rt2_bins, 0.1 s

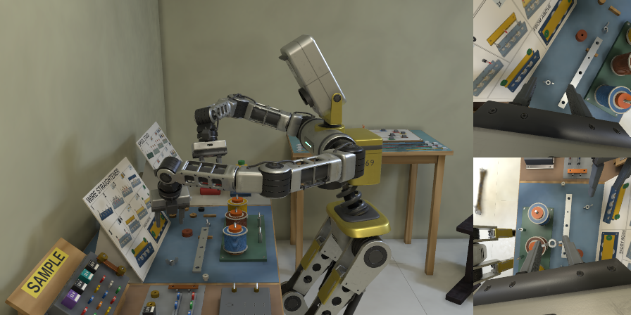R 451 51 233, -5 42 -91, 99 13 0, 40. L 597 187 148, 6 -42 -91, -99 -15 0, 59. Base. Camera 555 1540 733, -12 -95 -28, -99 13 -2

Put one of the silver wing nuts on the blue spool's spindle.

0 120 142 128 128 128 141 181 128 128 128 128 128 128 119 128 128 128
